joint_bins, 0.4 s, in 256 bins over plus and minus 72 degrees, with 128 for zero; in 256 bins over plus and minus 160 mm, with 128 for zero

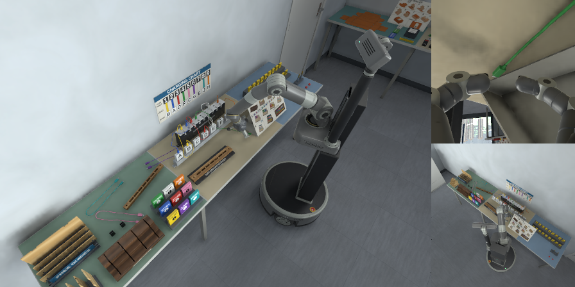R joints -32 52 -18 99 -20 65 56, 507 70 39, -30 -39 -87, 61 -78 14, 31, tips 0 -28 158, 30 125 156, 0 26 160, -30 125 157. Torso joints 797. Base. Camera 175 1356 1442, 27 -59 -76, -91 -41 0

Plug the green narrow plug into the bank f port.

129 126 127 134 129 123 128 50 128 128 128 128 128 128 128 127 128 128 128 128 128 128 128 128
